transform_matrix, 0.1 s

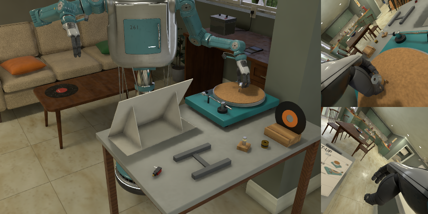R 437 -293 430, 17 4 -98, 95 25 18, 44, tips 15 17 124, 21 77 125, 4 77 125. L 182 558 131, -1 1 -100, -96 -27 0, 29, tips 16 -24 124, 22 -68 125, 4 -68 125. Base. Camera 1860 20 904, -88 4 -47, 5 100 -1
right matrix: -0.253 0.953 0.170 0.437 0.968 0.249 0.044 -0.293 0.000 0.175 -0.984 0.430; gripper: 0.044; thumb: 0.015 0.017 0.124; index: 0.021 0.077 0.125; middle: 0.004 0.077 0.125
left matrix: 0.266 -0.964 -0.006 0.182 -0.964 -0.266 0.007 0.558 -0.008 0.004 -1.000 0.131; gripper: 0.029; thumb: 0.016 -0.024 0.124; index: 0.022 -0.068 0.125; middle: 0.004 -0.068 0.125
base: 0.000 0.000 0.000

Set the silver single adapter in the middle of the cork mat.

left matrix: 0.266 -0.964 -0.007 0.184 -0.964 -0.266 0.017 0.549 -0.018 0.002 -1.000 0.124; gripper: 0.014; thumb: 0.018 -0.043 0.119; index: 0.021 -0.057 0.122; middle: 0.004 -0.061 0.123
